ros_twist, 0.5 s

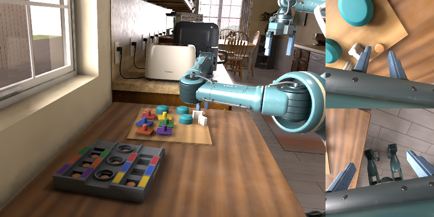R 414 -47 298, 0 0 -100, 0 -100 0, 110. L 512 244 49, 0 0 -100, 18 -98 0, 37. Base. Camera -530 900 416, 87 -39 -30, -39 -92 4

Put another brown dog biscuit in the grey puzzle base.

right_twist: {linear: {x: 0.000, y: 0.000, z: 0.000}, angular: {x: 0.00, y: 0.00, z: 0.00}}
right_gripper: {position: 0.110}
left_twist: {linear: {x: 0.001, y: 0.000, z: -0.043}, angular: {x: 0.00, y: 0.00, z: 0.00}}
left_gripper: {position: 0.037}
cmd_vel: {linear: {x: 0.000, y: 0.000}, angular: {z: 0.000}}
